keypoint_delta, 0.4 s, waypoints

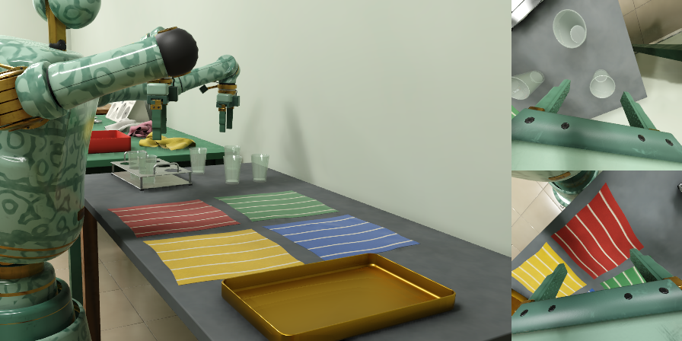R -234 182 1358, 0 100 0, -6 0 100, 110. L -100 239 1958, -1 100 0, 20 0 98, 88. Base. Camera 400, 1 20 98, 100 -3 0

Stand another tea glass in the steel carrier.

R499500500501500499501500499 L499500500 B523522500
